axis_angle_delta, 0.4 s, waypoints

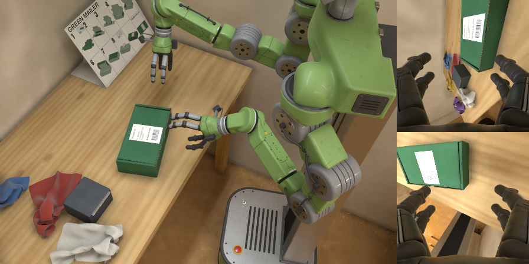R 550 -179 1033, -1 34 -94, 3 -94 -34, 103, tips 19 -60 147, 18 59 147, -18 60 147, -18 -60 147. L 420 67 1009, 87 -2 -49, -49 -3 -87, 103, tips 18 60 147, 18 -60 147, -18 -60 147, -18 60 146. Base. Camera 232 900 2113, 10 -61 -79, -98 -19 2

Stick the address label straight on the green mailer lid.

done
